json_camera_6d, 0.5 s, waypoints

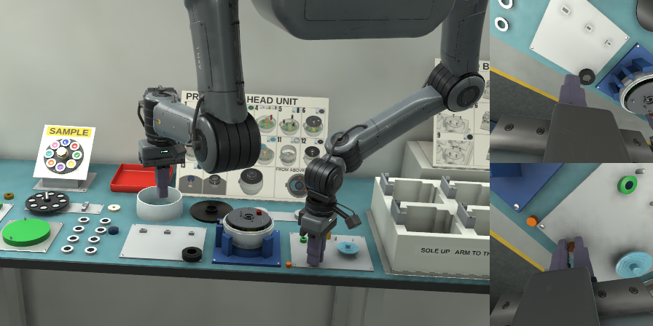R 163 220 1415, -5 92 40, 53 -32 79, 11. L -188 64 1394, -4 92 40, 93 -11 34, 0. Base. Camera 780, 4 -92 -40
{"right": {"position": [0.163, 0.220, 1.415], "rotation": [-0.848, -0.248, 0.468, 0.528, -0.318, 0.788], "gripper": 0.011}, "left": {"position": [-0.188, 0.064, 1.394], "rotation": [-0.355, -0.387, 0.851, 0.934, -0.108, 0.340], "gripper": 0.000}, "base": [0.000, 0.000, 0.000]}

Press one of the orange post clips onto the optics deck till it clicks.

{"right": {"position": [0.150, 0.195, 1.409], "rotation": [-0.848, -0.248, 0.469, 0.528, -0.318, 0.787], "gripper": 0.000}, "left": {"position": [-0.188, 0.064, 1.394], "rotation": [-0.355, -0.387, 0.851, 0.934, -0.108, 0.340], "gripper": 0.000}, "base": [0.000, 0.000, 0.000]}
